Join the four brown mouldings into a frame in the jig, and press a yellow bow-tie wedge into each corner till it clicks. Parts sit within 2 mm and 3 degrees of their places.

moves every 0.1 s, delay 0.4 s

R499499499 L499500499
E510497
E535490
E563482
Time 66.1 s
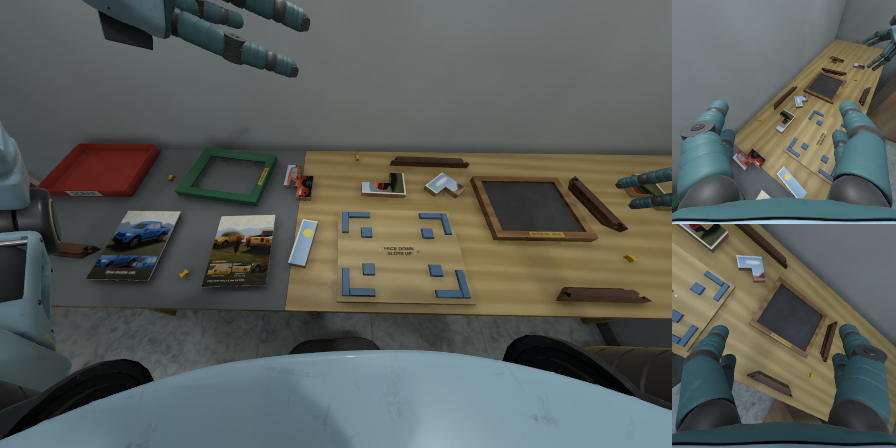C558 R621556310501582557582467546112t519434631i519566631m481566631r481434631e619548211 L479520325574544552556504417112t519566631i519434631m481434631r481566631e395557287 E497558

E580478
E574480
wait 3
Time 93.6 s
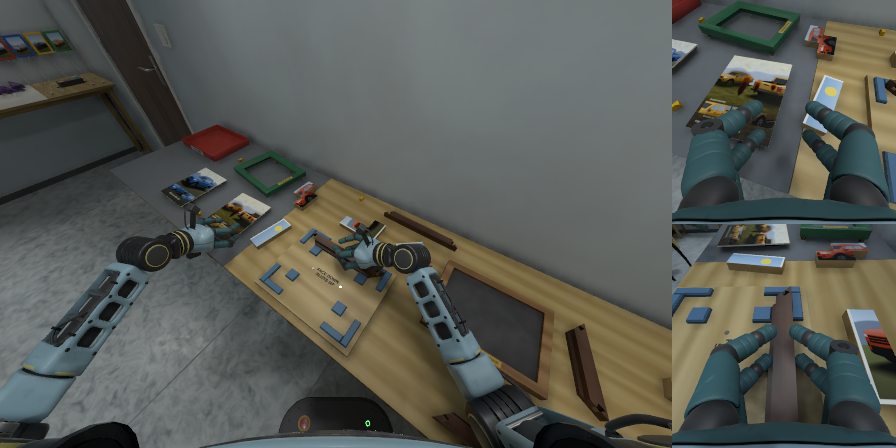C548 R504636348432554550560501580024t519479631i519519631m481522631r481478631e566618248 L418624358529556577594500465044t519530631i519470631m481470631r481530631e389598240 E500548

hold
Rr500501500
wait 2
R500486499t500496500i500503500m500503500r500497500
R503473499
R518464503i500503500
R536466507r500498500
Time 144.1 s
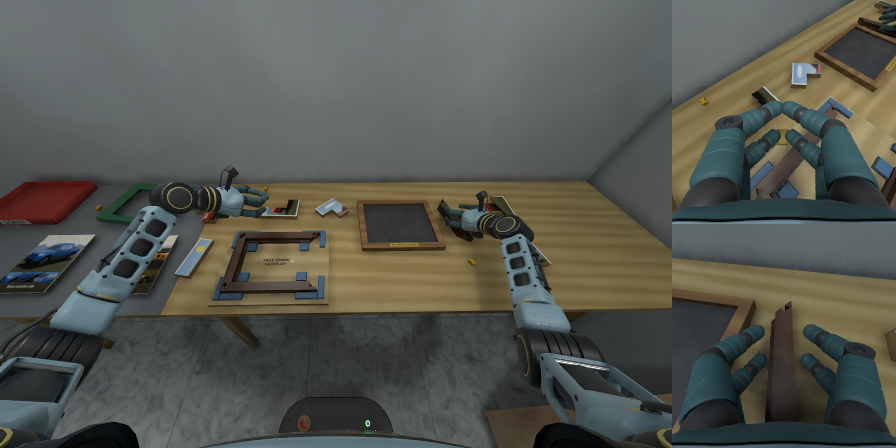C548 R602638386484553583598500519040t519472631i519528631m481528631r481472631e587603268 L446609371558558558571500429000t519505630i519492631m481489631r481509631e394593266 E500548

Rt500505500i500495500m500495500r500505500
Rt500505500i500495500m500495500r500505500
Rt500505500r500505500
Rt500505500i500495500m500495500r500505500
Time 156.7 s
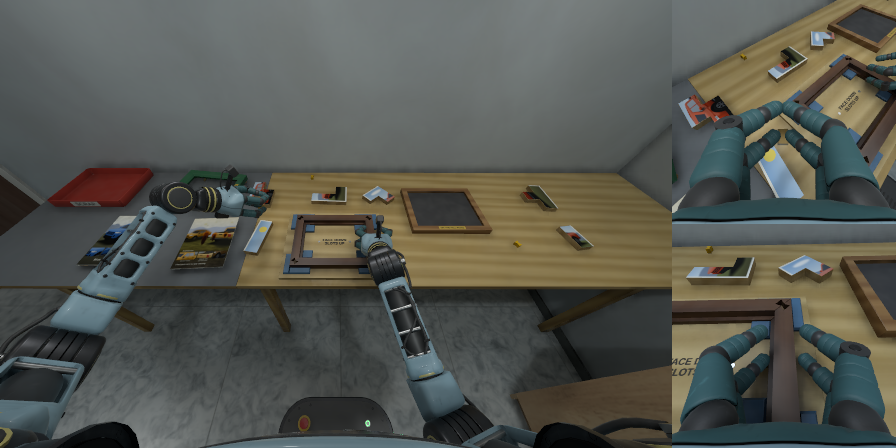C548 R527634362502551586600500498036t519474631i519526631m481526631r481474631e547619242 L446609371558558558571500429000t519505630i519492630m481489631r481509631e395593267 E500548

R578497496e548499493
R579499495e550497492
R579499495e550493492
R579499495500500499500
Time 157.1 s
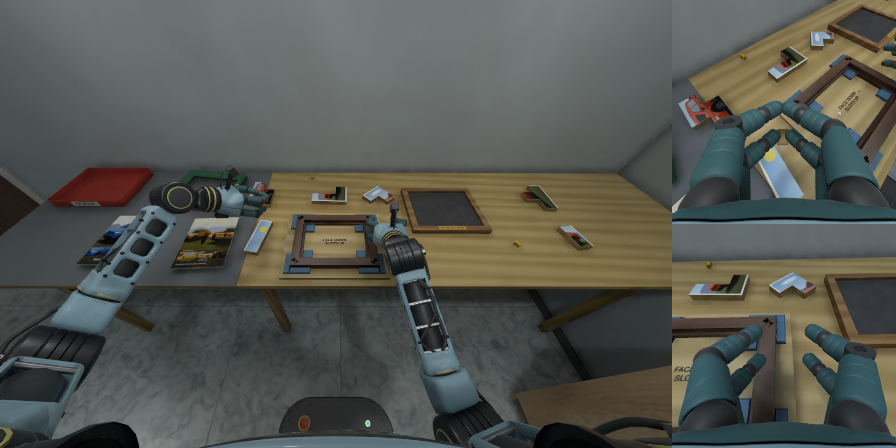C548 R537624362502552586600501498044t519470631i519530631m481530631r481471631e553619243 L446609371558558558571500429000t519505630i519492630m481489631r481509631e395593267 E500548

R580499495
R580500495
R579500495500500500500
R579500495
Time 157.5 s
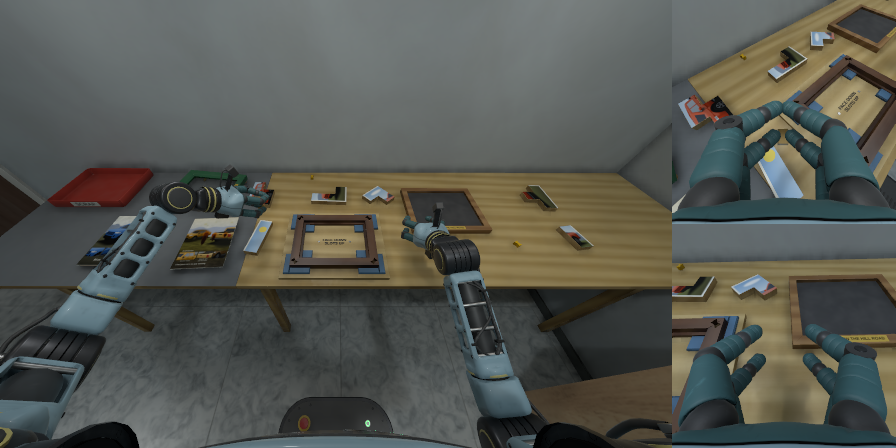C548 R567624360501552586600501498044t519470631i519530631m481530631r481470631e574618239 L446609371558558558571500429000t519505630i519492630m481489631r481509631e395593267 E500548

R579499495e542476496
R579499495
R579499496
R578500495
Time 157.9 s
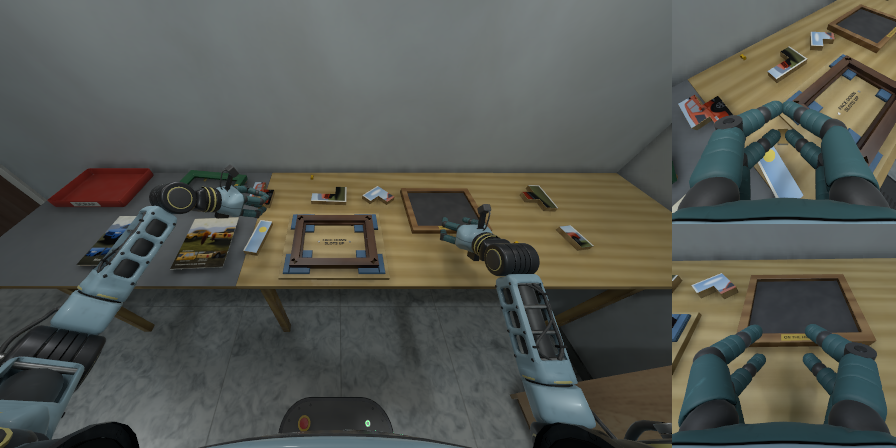C548 R594624358501552586600500498044t519470631i519530631m481530631r481470631e590612236 L446609371558558558571500429000t519505630i519492630m481489631r481509631e395593267 E500548

R573499495
R566498496500500500500
R552499496
R537499497
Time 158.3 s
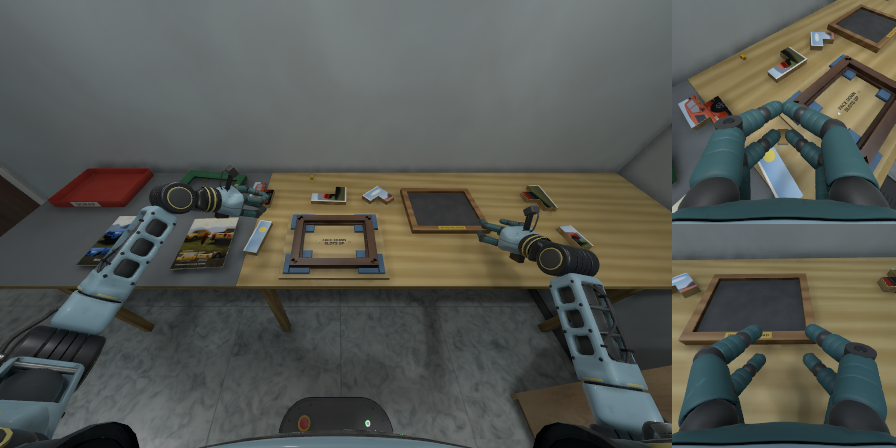C548 R618624357501552586600500498044t519470631i519530631m481530631r481470631e600605236 L446609371558558558571500429000t519505630i519492630m481489631r481509631e394593267 E500548

R522499498
R512499498
hold
R502499499
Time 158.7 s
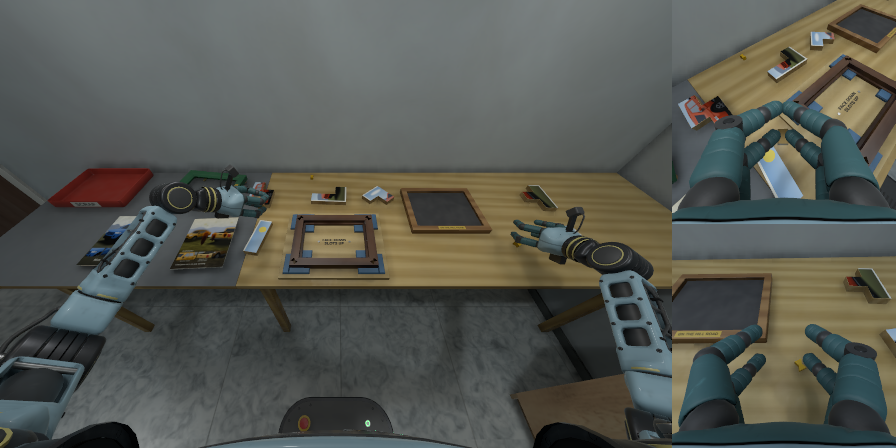C548 R643624355500552586600501499044t519470631i519530631m481530631r481470631e607598241 L446609371558558558571500429000t519505630i519492630m481489631r481509631e394593267 E500548

hold
hold
hold
hold
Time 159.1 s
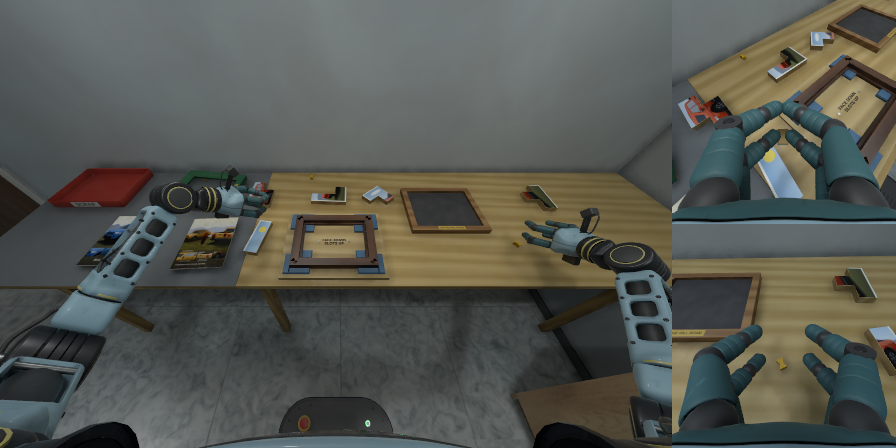C548 R648624355501552585600501499044t519470631i519530631m481530631r481470631e608597242 L446609371558558558571500429000t519505630i519492630m481489631r481509631e394593267 E500548

hold
R498499499
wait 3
R498501499499507500500t500505500i500494500m500495500r500505500
R497503500499514500500
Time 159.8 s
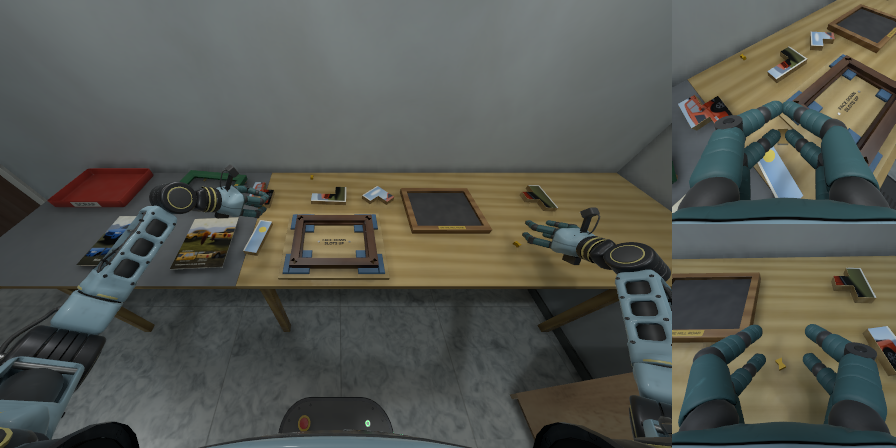C548 R648624355501552585600501499044t519470631i519530631m481530631r481470631e608597242 L446609371557558558571500429000t519505630i519492630m481489631r481509631e394593267 E500548

R494505501499524500500t500505500m500495500r500505500
R493506502499531500500t500501500r500502500
R494507502499537500500t500505499i500493498m500492498r500507498
R495507503499540501500t500501500i500499500m500499500r500501500
R495507503500541501500t500504499i500494499m500494499r500505499
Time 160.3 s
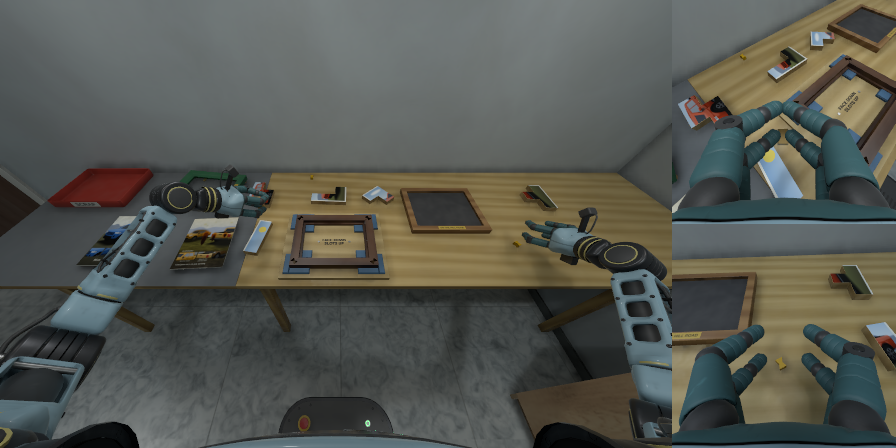C548 R647625355507553585600501492037t519473631i519527631m481527631r481473631e607598241 L446609371557558558571500429000t519505630i519492630m481489631r481509631e394593267 E500548

R495507503499541501500t500499500i500501500m500501500r500499500
R494507503499539500500t500501500i500501500r500500501
R494506503498535500500t500500501r500499501
R495505503499528500500
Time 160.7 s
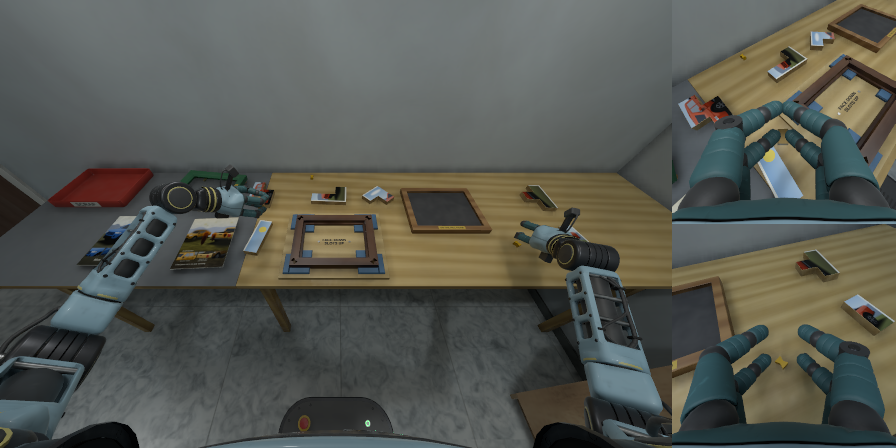C548 R646628356542555572586501449029t519477631i519522631m481522631r481478630e592609248 L446609371557558558571500429000t519505630i519492630m481489631r481509631e394593267 E500548

R496503502499520500500
R498502501499513500500
R499501499499507500500
R500501499
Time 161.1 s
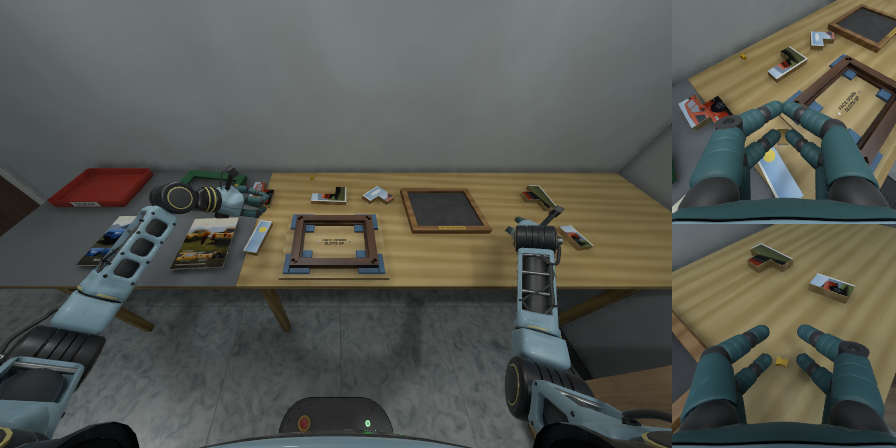C548 R646630357566556550560501420028t519478631i519522631m481522631r481478631e580611259 L446609371557558558571500429000t519505630i519492630m481489631r481509631e395593266 E500548

R500501499500502500500
R500500499
hold
hold
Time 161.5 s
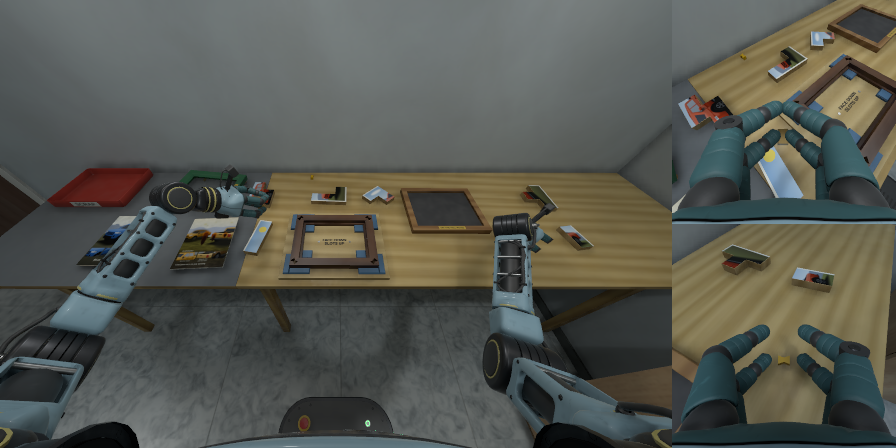C548 R645631357574556536544500410028t519478631i519522631m481523631r481478631e576609266 L446609371558558558571500429000t519505630i519492630m481489631r481509631e394593266 E500548

R503507501500501500500
R505514503500502500500
R506520503
R504520502
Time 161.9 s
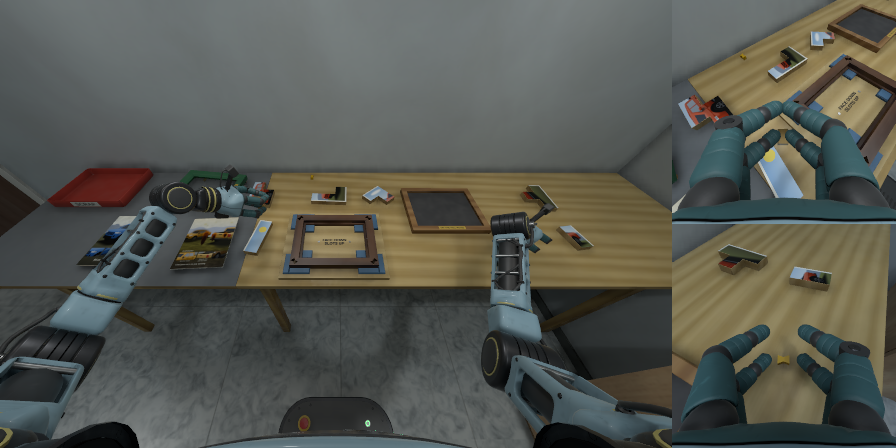C548 R645632357575556535542500409028t519478631i519522631m481523631r481477631e575609267 L446609371558558558571500429000t519505630i519492630m481489631r481509631e394593266 E500548

R502514500
hold
hold
Rt500506500i500496501m500496501r500506500
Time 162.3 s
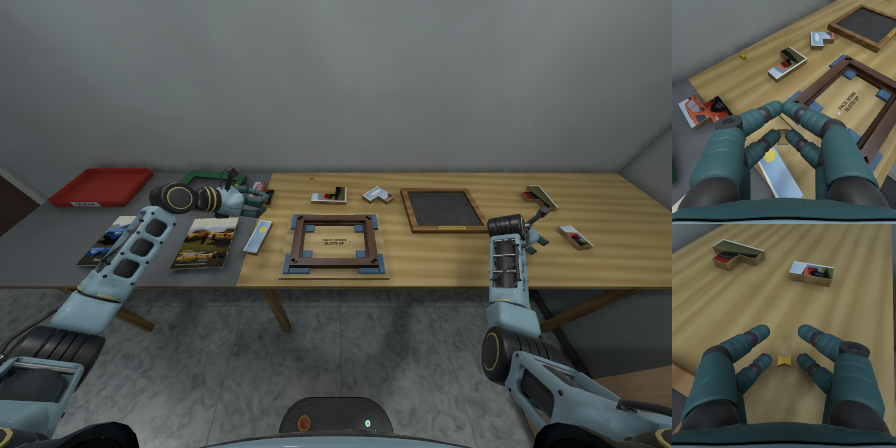C548 R647637358576556533541500409028t519478631i519522631m481523631r481477631e576608269 L446609371558558558571500429000t519505630i519492630m481489631r481509631e394593266 E500548

hold
Rt500506499i500496500m500496500
Rt500506500i500494500m500495500r500506500
Rt500506500i500494500m500494500r500506500
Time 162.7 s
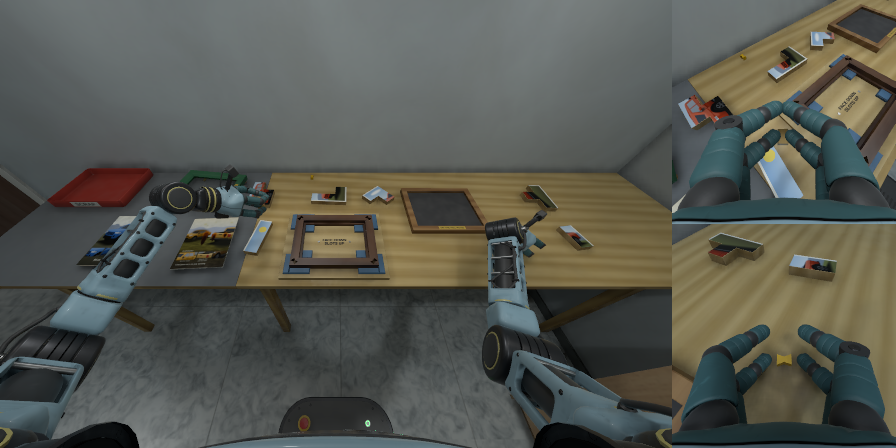C548 R647639358576556534541500409028t519478631i519522631m481523631r481478631e576607269 L446609371558558558571500429000t519505630i519492630m481489631r481509631e394593266 E500548

R500499499r500506500
Rt500506500i500494500m500499500r500501500
Rt500506500i500494500
Rt500506500i500494500m500500499
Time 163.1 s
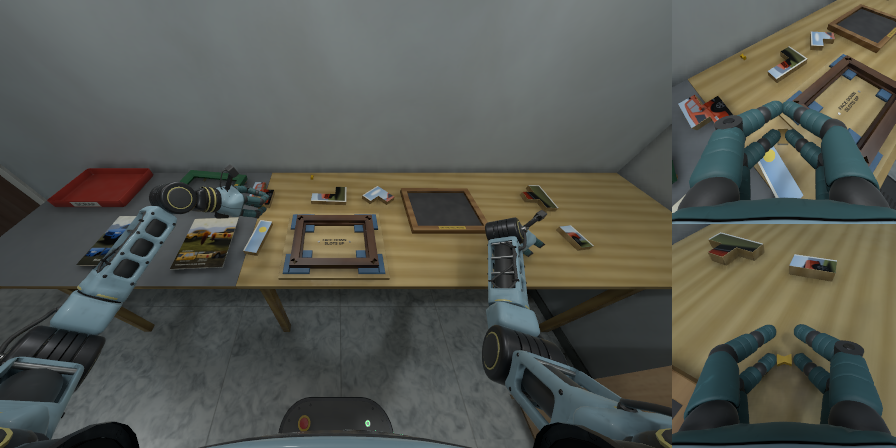C548 R647639358576556534541500409016t519486631i519517631m481518631r481484631e576607269 L446609371558558558571500429000t519505630i519492630m481489631r481509631e394593266 E500548

Ri500494500
Rt500501499m500498499r500503499
Rt500503498i500495497m500493498r500508497
Rt500507496i500490494m500488496r500512495
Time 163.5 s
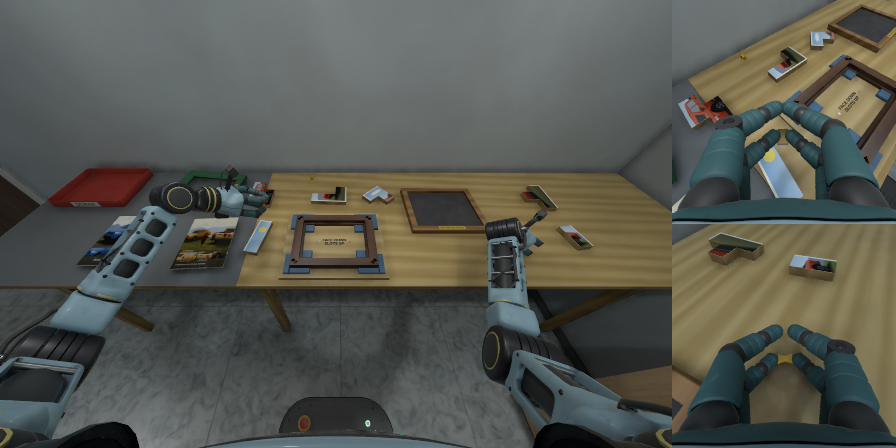C548 R647639358576556534541500409002t519493631i519511631m481517632r481485632e576607269 L446609371558558558571500429000t519505630i519492630m481489631r481509631e394593266 E500548

Rt500504498i500496497m500493498r500506497
Rt500503499r500506498
hold
hold
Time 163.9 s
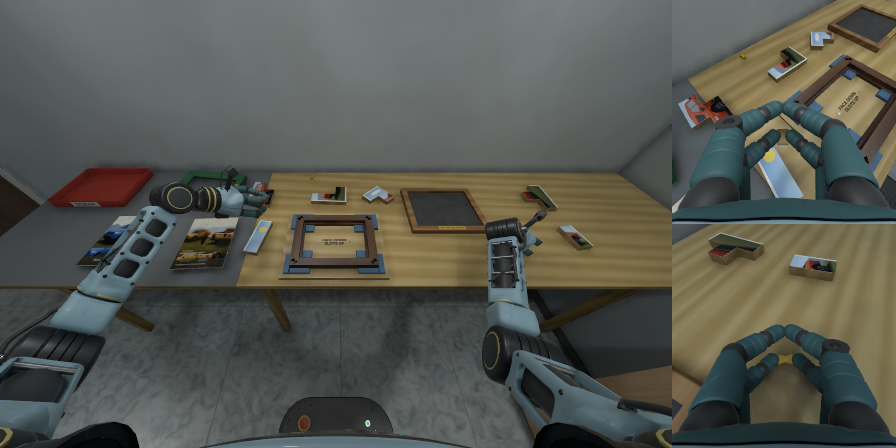C548 R647639358576556534541500409000t519494631i519507631m481517631r481487631e576607269 L446609371558558558571500429000t519505630i519492630m481489631r481509631e394593266 E500548

hold
Rr500506498
R501499499
Rt500502499i500496498
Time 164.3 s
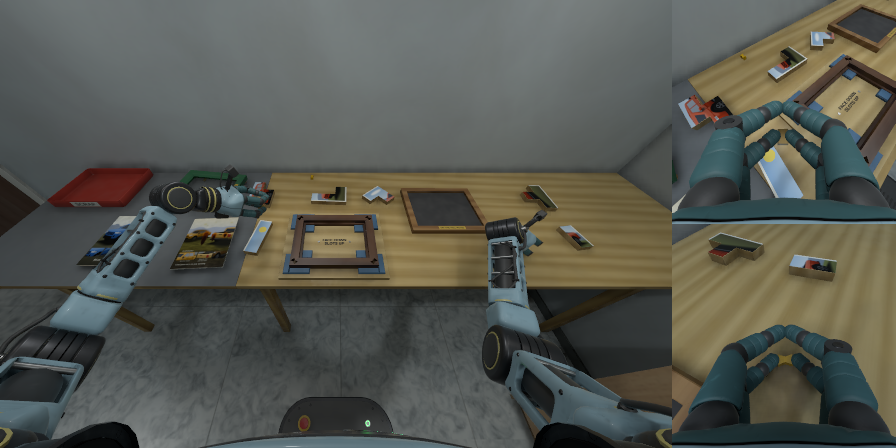C548 R647639358576556534541500409000t519495631i519508631m481516631r481487631e576607269 L446609371558558558571500429000t519505630i519492630m481489631r481509631e394593266 E500548

hold
Ri500497498
Li500503499
hold
R500493499 L505500496
R500481499i500496499 L515502492
R496467496500499500500e501501498 L527505486
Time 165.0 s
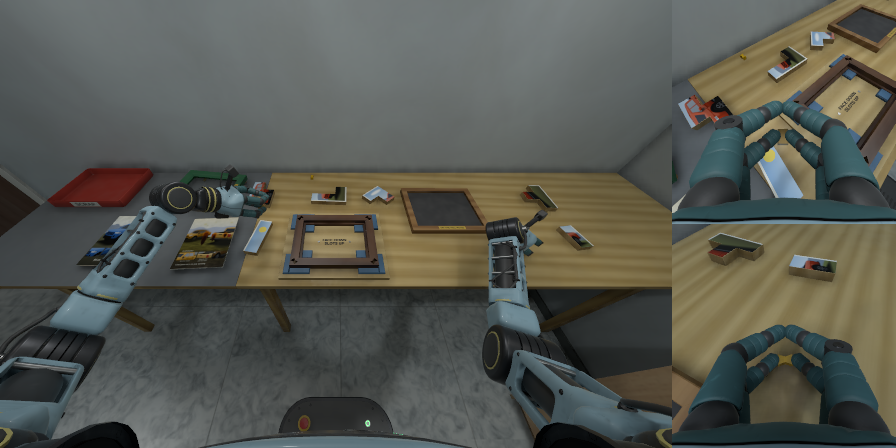C548 R647639358576556534541500409000t519495631i519508630m481516631r481487631e576607269 L446609371558558558571500429000t519505630i519492630m481489631r481509631e394593266 E500548

R489455491500497500500e500505492 L538507481
R475459481500494500500 L548509475
R457473468500489500500 L556510471
R444489457500485500500 L562511468
R437498452500483500500e478527433 L565512467
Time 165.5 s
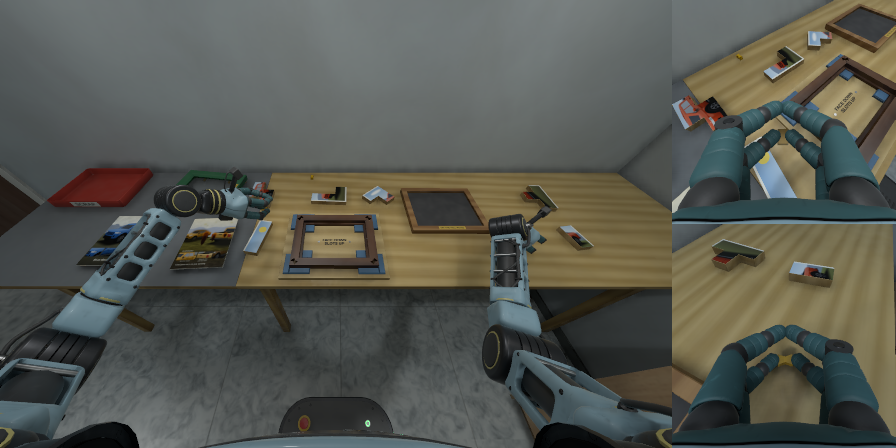C548 R647634358576556534541500409000t519495630i519508630m481516631r481487631e576607269 L450610369557558558571500429000t519505630i519492630m481489631r481509631e395594265 E500548

R438501453500483500500e480519433 L566512466500501499500
R443502457500484500500e483512438 L566512467
R453502464500487500500e485505448 L566512467
R463502472499490500500e489502459 L565513468
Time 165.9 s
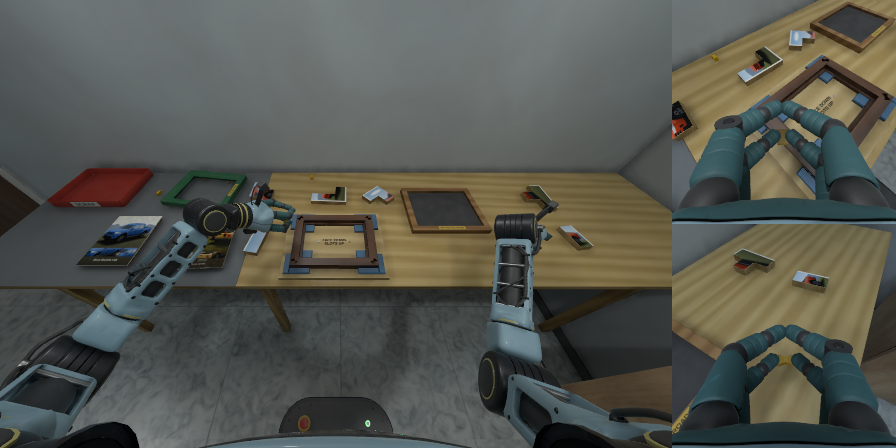C548 R635623350571556542551500414000t519495630i519508631m481516631r481487631e572614257 L468613360557558558571501429000t519505630i519492630m481489631r481509631e399599263 E500548

R475502481499494500500 L564512468
L561512470
R495501496500499500500 L555511473
L548512478500501500500
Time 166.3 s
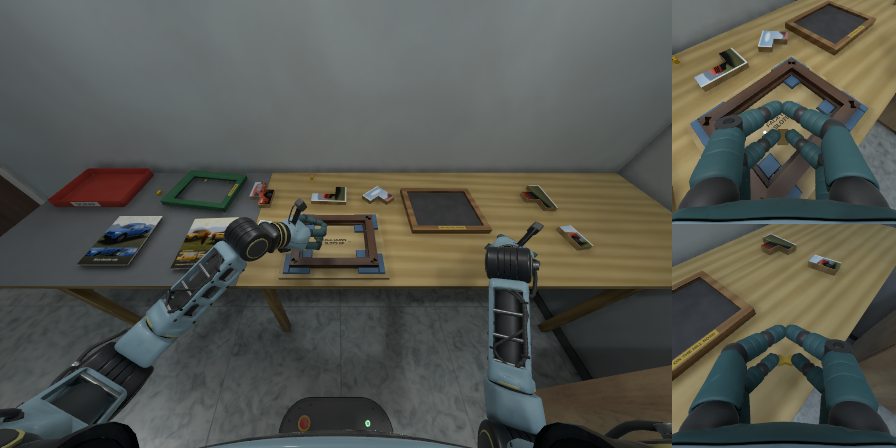C548 R615623336562556555566500425000t519495630i519508631m481516631r481487631e565620235 L491618349558558558570500429000t519505630i519492630m481489631r481509631e409607263 E500548

L537513485
L525516493
L514514498
R499499499 L506509501
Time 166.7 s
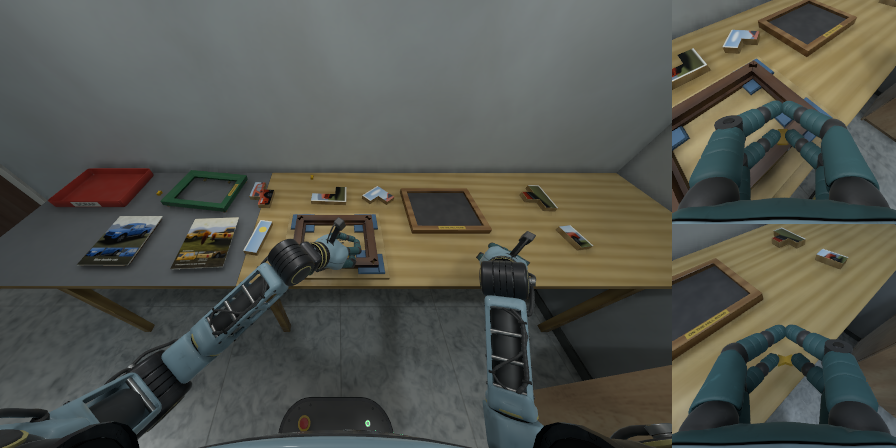C548 R608624331559556558570500429000t519495630i519508631m481516631r481487631e563620229 L512622339558558558570500429000t519505630i519492630m481489631r481509631e424614260 E500548

Rt500501499
Ri500497498
hold
hold
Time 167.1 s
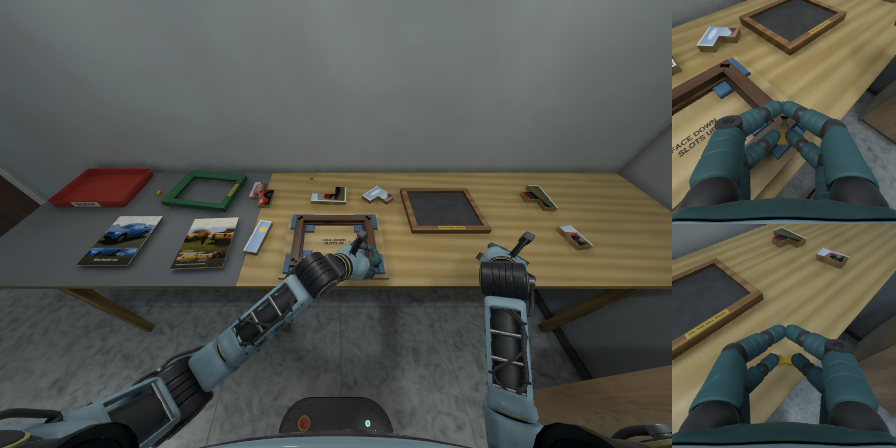C548 R608624331559556558570500429000t519495630i519508631m481516631r481487631e563620229 L523628335558558557570500428000t519505630i519492630m481489631r481509631e432616259 E500548

Ri500497499
L499500499
L498500499
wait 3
Rt500502499
hold
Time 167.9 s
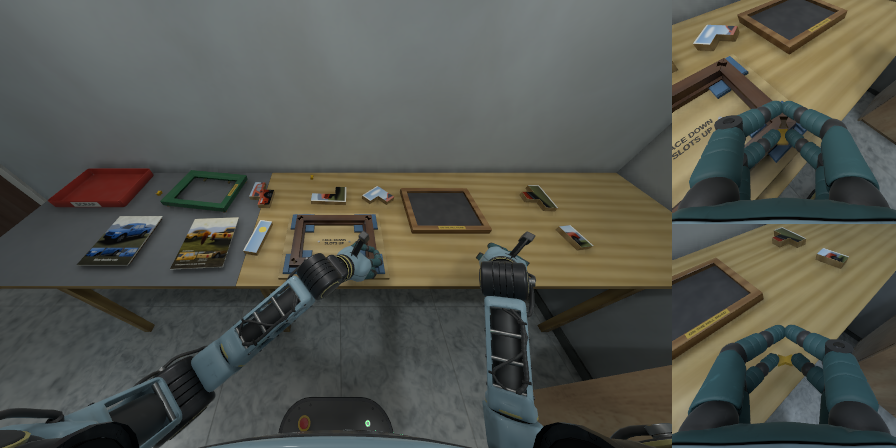C548 R608624331559556558570500429000t519495630i519508630m481516631r481487631e563620229 L523629335558558557570500428000t519505630i519492630m481489631r481509631e432616259 E500548

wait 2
Rt500502500i500496499
hold
L504500503
L508500507
L513501510e510496513
L514502511e511496513
L511502508e509497510
L506503505e506498504
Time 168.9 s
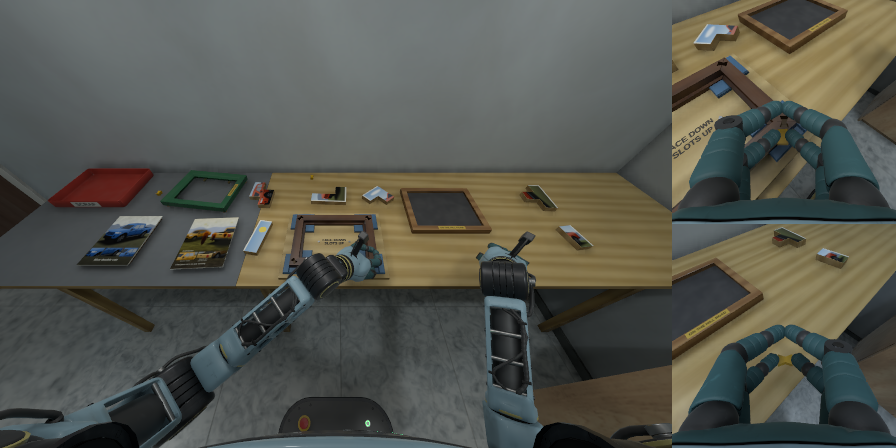C548 R608624331559556558570500429000t519495631i519508631m481516631r481487631e563620229 L523629336558558557570500428000t519505630i519492630m481489631r481509631e432616259 E500548

L502503501e502499501
L500503500e501500500
L499504499e500501499
L499503499
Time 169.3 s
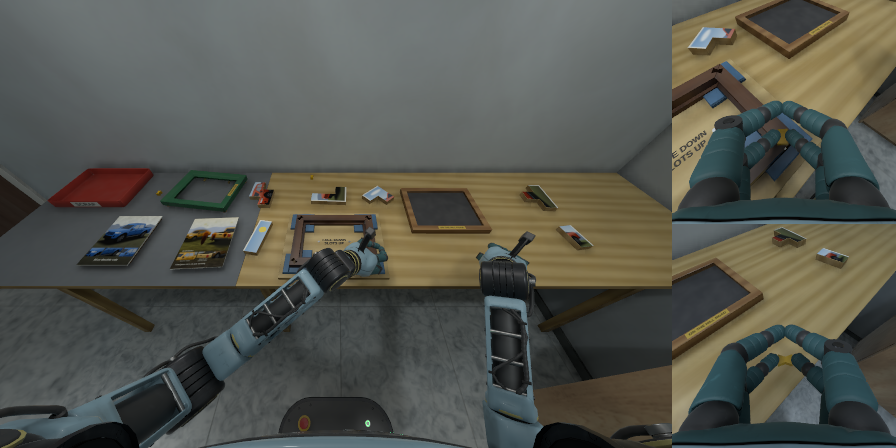C548 R608624331559556558570500429000t519495631i519508631m481516631r481487631e563620229 L527629339558558557570500428000t519505630i519492630m481489631r481509631e436614263 E500548

L499503499
L499503499
hold
hold
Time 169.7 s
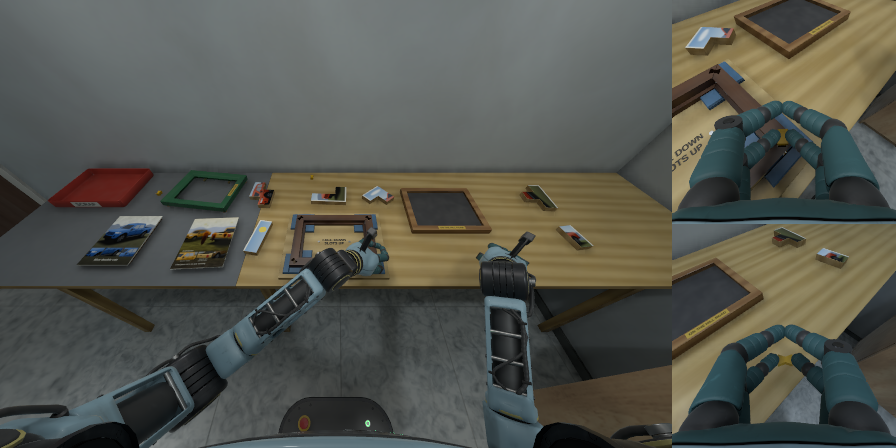C548 R608624331559556558570500429000t519495631i519508631m481516631r481487631e563620229 L528631340558558557570500428000t519505630i519492630m481489631r481509631e436614263 E500548

hold
hold
hold
hold
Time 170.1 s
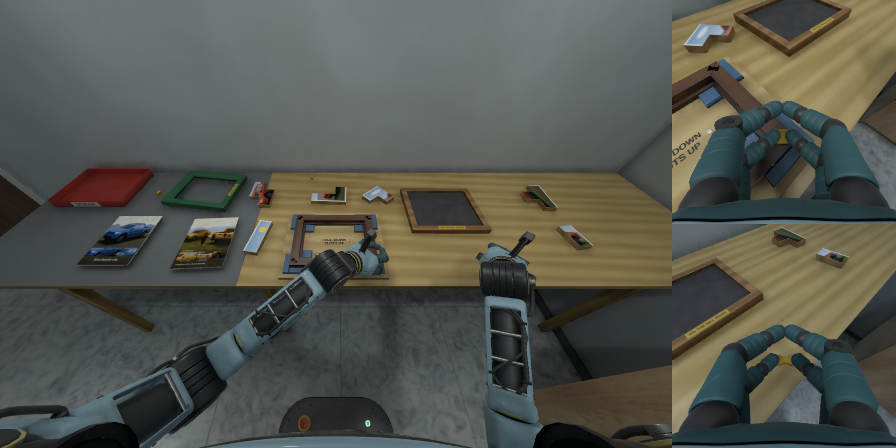C548 R608624331559556558570500429000t519495631i519508631m481516631r481487631e563620229 L528632340558558557570500428000t519505630i519492630m481489631r481509631e436615263 E500548

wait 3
Lt500503500i500499499m500502499r500499499
Lt500509501i500494501m500497500r500505500
Lt500513501i500491501m500495500r500508500
Lt500510501m500495500r500508500
Lm500495500r500508500
Lm500495501r500503500
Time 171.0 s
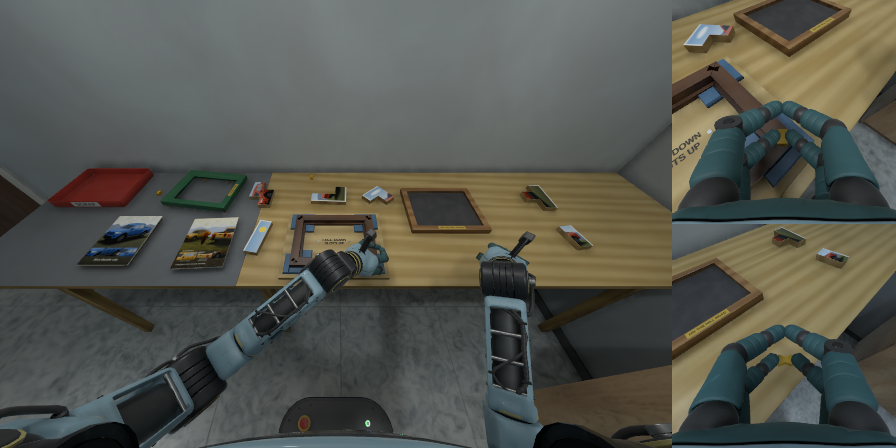C548 R608624331559556558570500429000t519495631i519508631m481516631r481487631e563620229 L528632340558558557570500428000t519506630i519491630m481488631r481509631e436615263 E500548

Li500500499
Lt500499500r500499500
L499496499m500497501
L500494499
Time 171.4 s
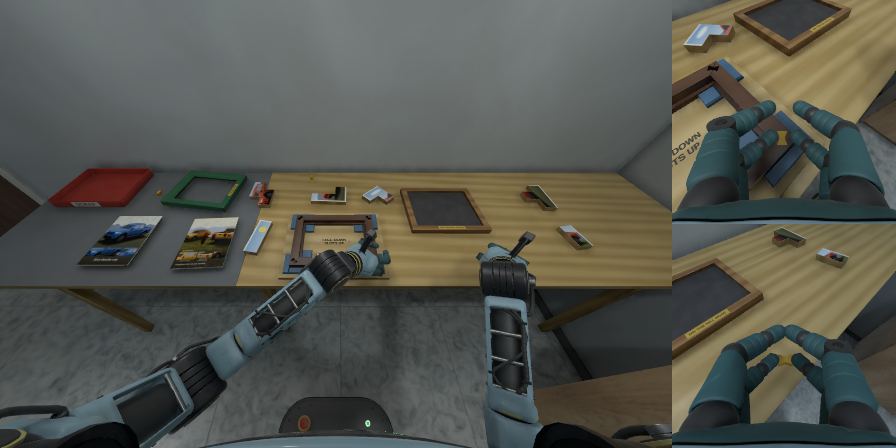C548 R608624331559556558570500429000t519495631i519508631m481516631r481487631e563620229 L528632340558558557570500428018t519517631i519483631m481484630r481517631e436615263 E500548

Lm500499500
Li500500501m500501500
L499499499m500502500
hold
hold
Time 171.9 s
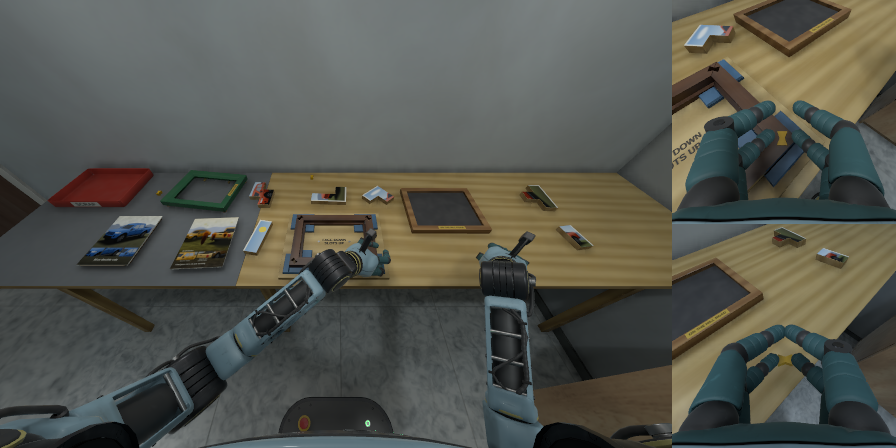C548 R608624331559556558570500429000t519495631i519508631m481516631r481487631e563620229 L528631340558558557570500428017t519516631i519483630m481481631r481517631e436615263 E500548

Rt500502499 L501500496
L503500492
L505500489
L505501489
L503503493
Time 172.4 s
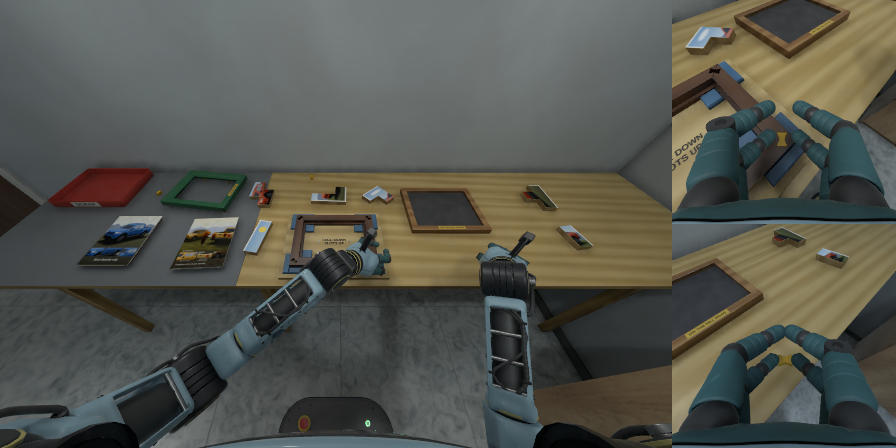C548 R608624331559556558570500429000t519495631i519508631m481516631r481487631e563620229 L528630340558558557570500428017t519516631i519483631m481483631r481517631e436614263 E500548

L501504496
L499506499
L499507499
L499509499
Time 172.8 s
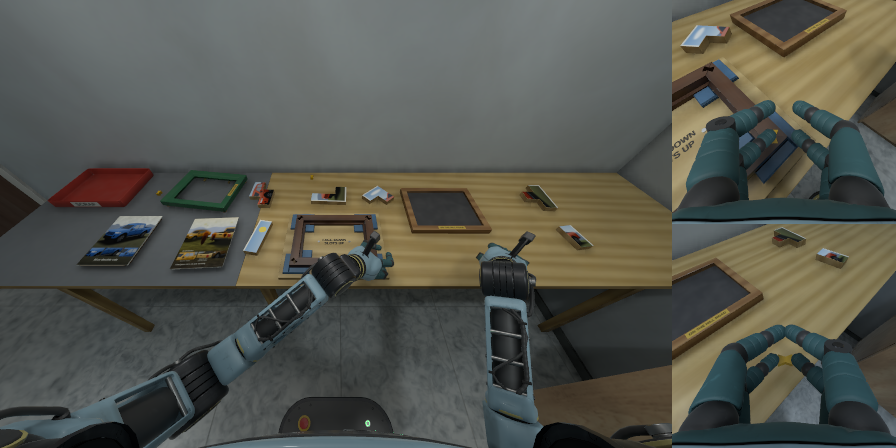C548 R608624331559556558570500429000t519495631i519508631m481516631r481487631e563620229 L530631337558558557570500428017t519516631i519483631m481483631r481517631e437615261 E500548

L499512499
hold
hold
hold
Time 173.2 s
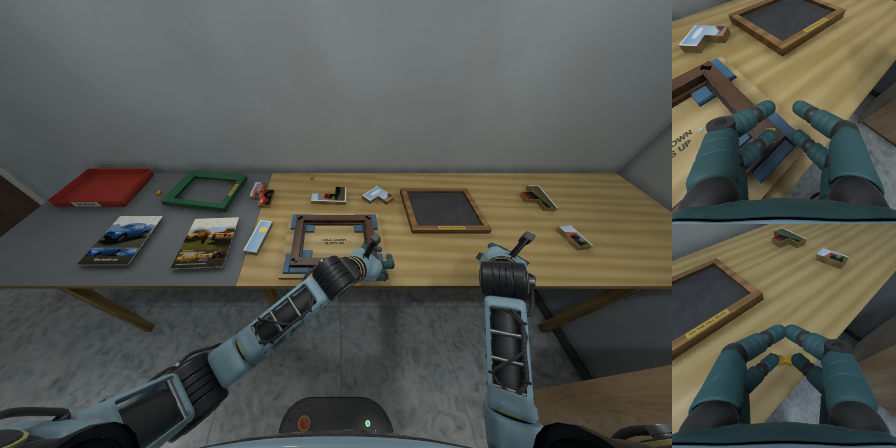C548 R608624331559556558570500429000t519495631i519508631m481516631r481487631e563620229 L530632337559557558570501428017t519516631i519483631m481483631r481517631e438616261 E500548

L499499499t500506500i500494500m500493501r500506501
L497488500m500492501
Ri500497498 L486476503498498500500m500491501
L472468508500495499500m500494500r500503500e485497504
L452476512501491499500m500499500e474498498
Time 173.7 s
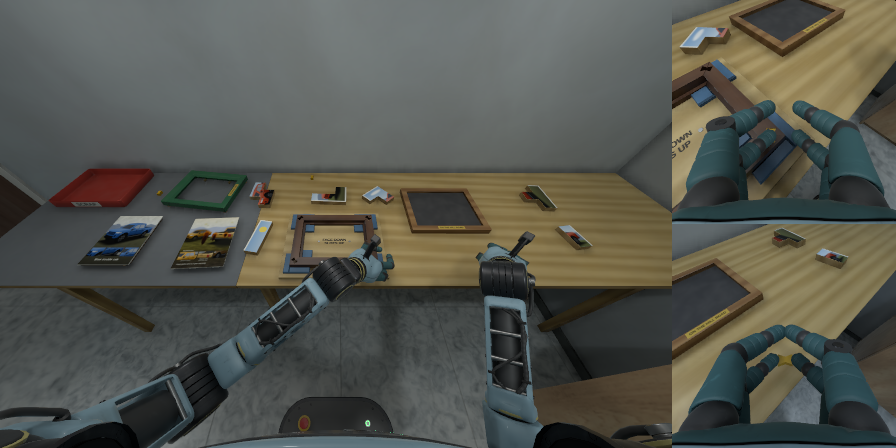C547 R608624332559556558570500429000t519495631i519508631m481516631r481487631e563620229 L530632337559556558570502428017t519516631i519483631m481483631r481517631e438616261 E500548

L438488516501488499500m500502500e467499492
L430497519501486499500e464499486
L427500520501485499500e464498484
L426500521502485500500e465496484
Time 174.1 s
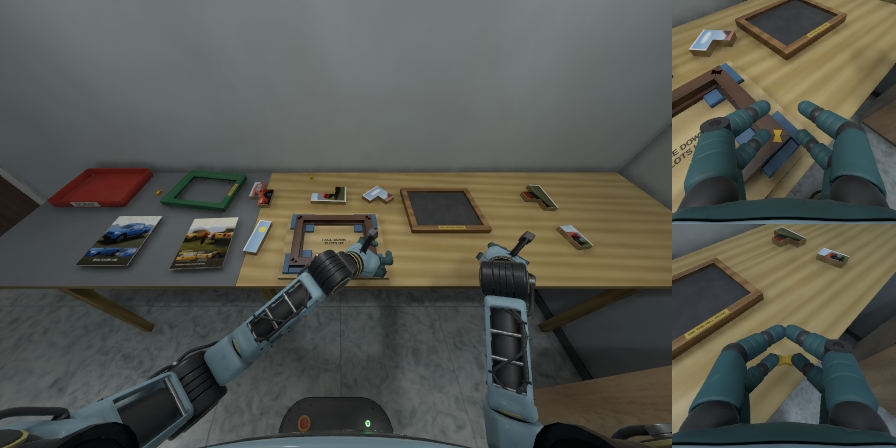C548 R608624331559556558570500429000t519495631i519508630m481516631r481487631e562620228 L526626337557558558571501430028t519522631i519478631m481476632r481522632e436615261 E500548

L426501520502485500500e467495485
L427501520502485500500e469493486
L426501520502485500500
L427501521501485500500
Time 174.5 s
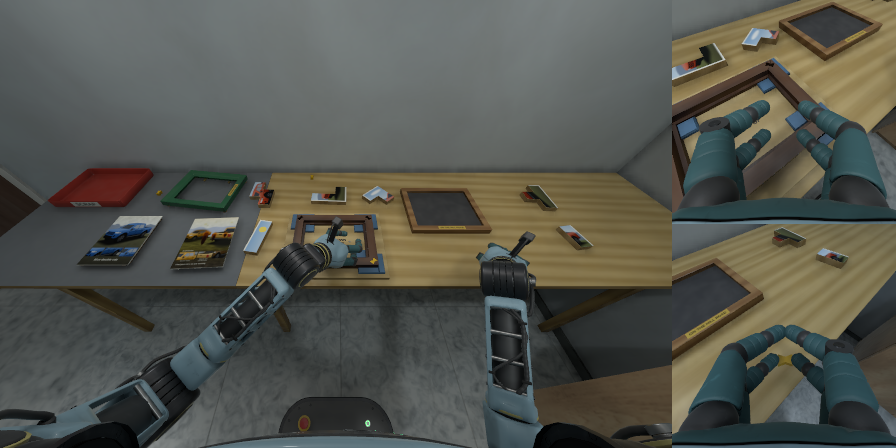C548 R608624331559556558570500429000t519495630i519508630m481516631r481487631e563620229 L504623344549556567581500441029t519522631i519477631m481477631r481523631e424615258 E500548

L427500521501485500500
L427500521501485500500
L427500520502485500500e479490492
L427500520502485500500
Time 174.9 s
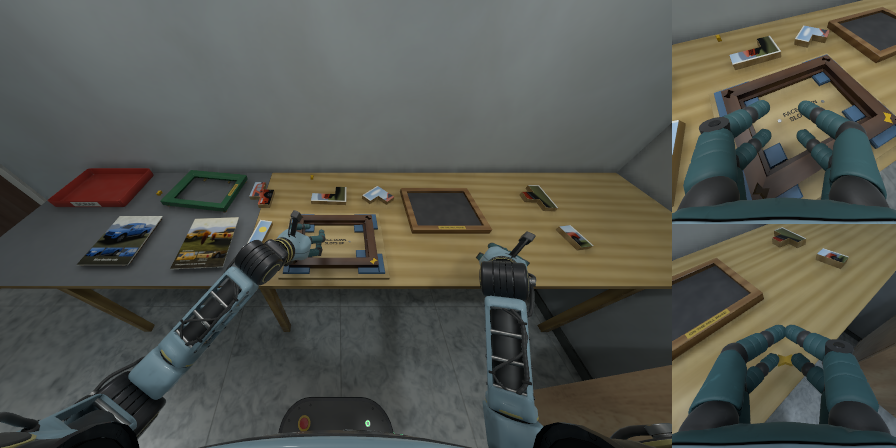C548 R608624331559556558570500429000t519495630i519508630m481516631r481487631e563620229 L476624353535555576590501457029t519522631i519477631m481477631r481523631e410612251 E500548

Ri500496499 L427500520502485500500
L428501520502486500500
L430501519502486500500e488491502
L436500517501487500500
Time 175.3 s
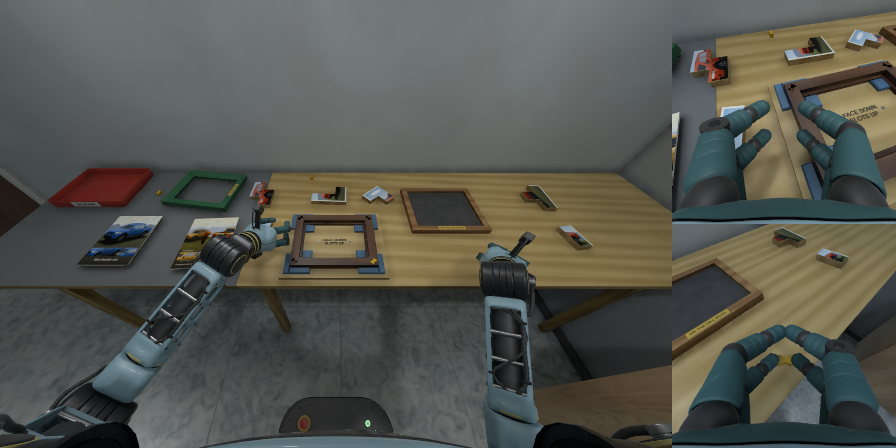C548 R608624331559556558570500429000t519495630i519508630m481516631r481487631e563620229 L454624360524554581596500471029t519522631i519477631m481477631r481523631e405610249 E500548

L444500515501488500500
L456499512501491500500
L468500509501493500500
L481499505
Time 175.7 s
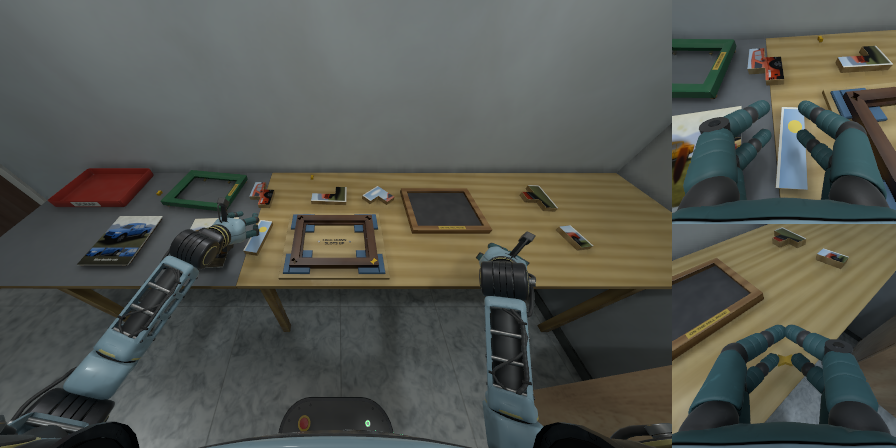C548 R608624331559556558570500429000t519495631i519508631m481516631r481487631e563620229 L429624367511552585599500487029t519522631i519477631m481477631r481523631e399606248 E500548

hold
hold
L501499499500499500500
hold
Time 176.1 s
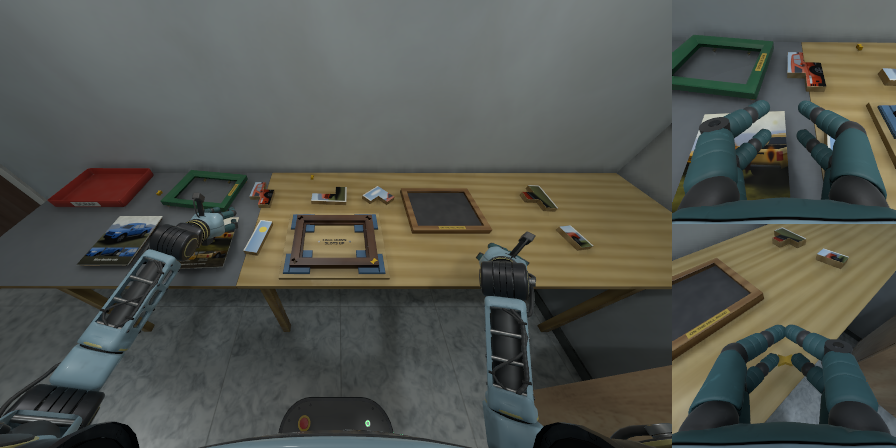C548 R608624331559556558570500429000t519495631i519508631m481516631r481487631e563620229 L412624372501551586600500499029t519522631i519477631m481477631r481523631e397604250 E500548

hold
hold
B502504500
B507512500
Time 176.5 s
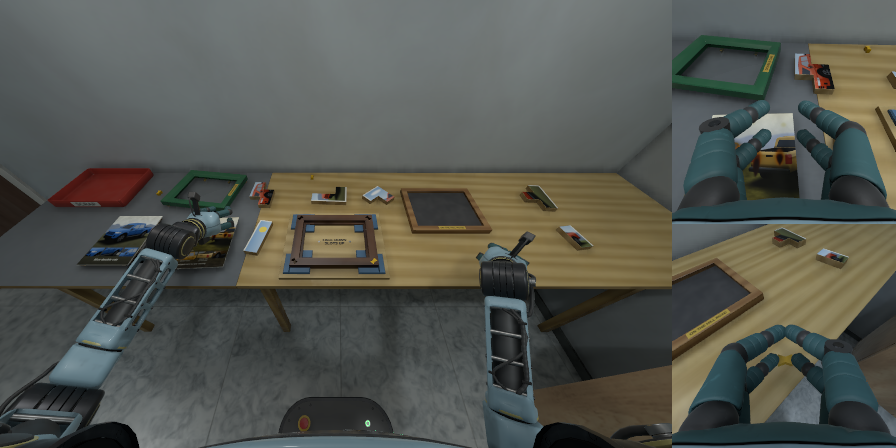C548 R608624331559556558570500429000t519495631i519508631m481516631r481487631e563620229 L410624373499551586600500501029t519522631i519477631m481477631r481523631e398604250 E500548

B512522500
B517532500
B521540500
B524547500
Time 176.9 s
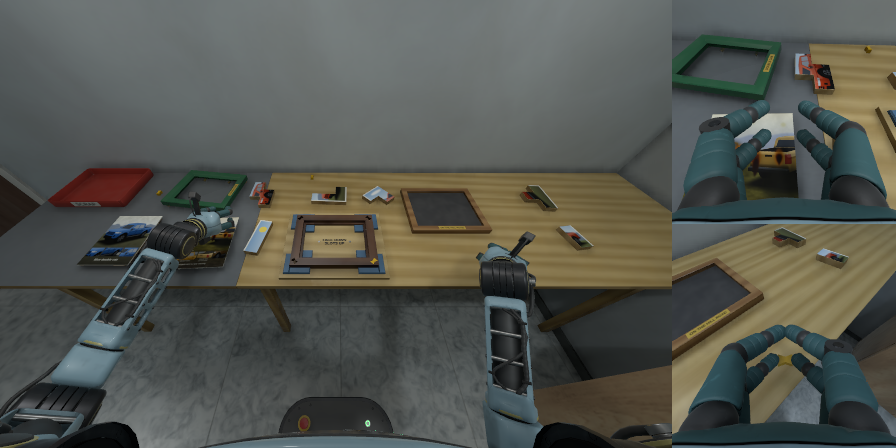C548 R608624331559556558570500429000t519495631i519508631m481516631r481487631e561620230 L409624373499551586600500501029t519522631i519477631m481477631r481523631e396604251 E500548

B527552500
B530557499
B533561499
B534563499
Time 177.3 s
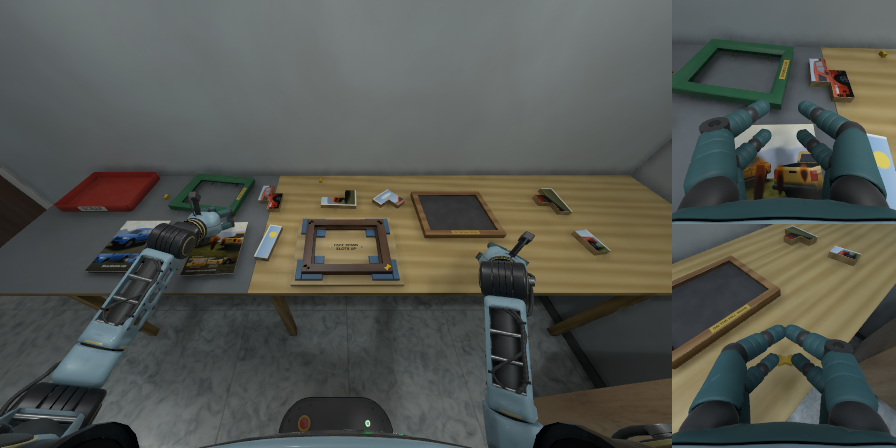C548 R608624332559556558570500429000t519495631i519508631m481516631r481487631e562620229 L409624373499551586600500502029t519522631i519477631m481477631r481523631e397604251 E500548

B534564500
B533563500
B532561500
B530557500
